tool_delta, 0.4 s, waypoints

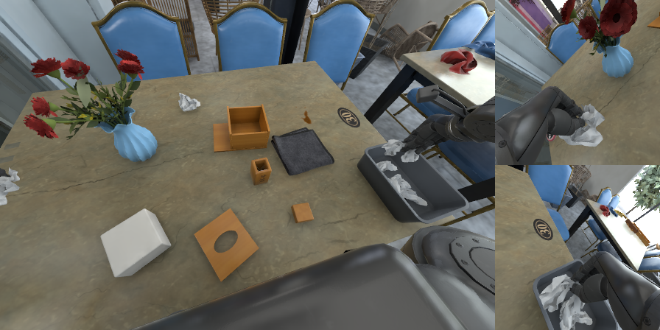R 468 353 285, 0 100 0, 65 0 76, 0, tips 16 39 124, 22 51 126, 3 45 125, -12 47 121, -28 88 110. L -509 328 150, -1 100 1, 11 1 -99, 0, tips 16 -40 125, 22 -53 126, 3 -47 126, -13 -47 122, -28 -49 109. Base. Camera 499, 4 86 51, 100 -4 0

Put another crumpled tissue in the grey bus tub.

R478511565500500508500t504535481i496478489m502492494r500500500l500500500 L527569518499501511500t505462479i497523489m502511494r500499500l500499500 B500500500
